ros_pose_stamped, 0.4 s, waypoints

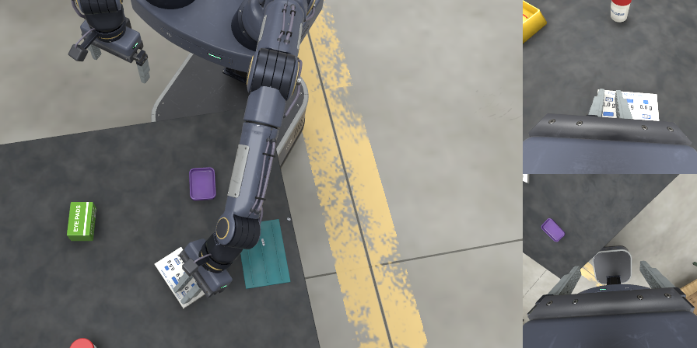R 445 -3 250, 0 0 -100, 0 -100 0, 110. L 761 317 25, 57 -29 -77, -45 -89 0, 19. Camera 995 586 1383, -38 -17 -91, -47 88 3
right_pose: {position: {x: 0.4454, y: -0.0030, z: 0.2495}, orientation: {x: 1.000, y: 0.000, z: -0.001, w: 0.001}}
right_gripper: {position: 0.1100}
left_pose: {position: {x: 0.7613, y: 0.3170, z: 0.0254}, orientation: {x: 0.914, y: -0.219, z: 0.332, w: 0.079}}
left_gripper: {position: 0.0193}

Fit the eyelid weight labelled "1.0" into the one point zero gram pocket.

right_pose: {position: {x: 0.4454, y: -0.0032, z: 0.2495}, orientation: {x: 1.000, y: 0.000, z: 0.000, w: 0.000}}
left_pose: {position: {x: 0.7263, y: 0.3162, z: 0.0352}, orientation: {x: 0.908, y: -0.218, z: 0.348, w: 0.082}}
left_gripper: {position: 0.0273}
